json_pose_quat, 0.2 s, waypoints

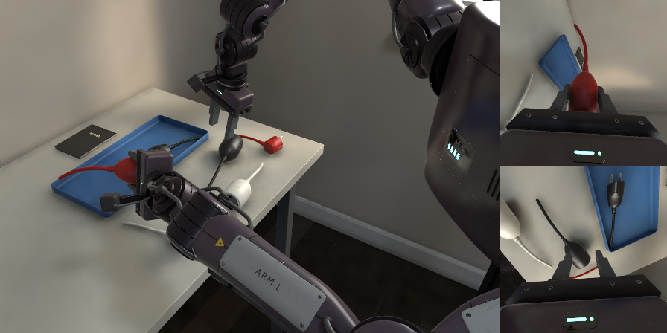R 400 -476 93, 14 -18 -97, 51 -83 23, 45. L 588 -297 127, 36 -88 -29, -15 -36 92, 49. Camera 516 388 618, -17 -79 -59, -98 20 0
{"right": {"position": [0.400, -0.476, 0.093], "rotation": [0.108, 0.955, 0.274, 0.042], "gripper": 0.045}, "left": {"position": [0.588, -0.297, 0.127], "rotation": [0.562, 0.803, 0.043, 0.196], "gripper": 0.049}}

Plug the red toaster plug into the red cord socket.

{"right": {"position": [0.348, -0.466, 0.086], "rotation": [0.160, 0.947, 0.275, 0.029]}, "left": {"position": [0.588, -0.297, 0.128], "gripper": 0.040}}
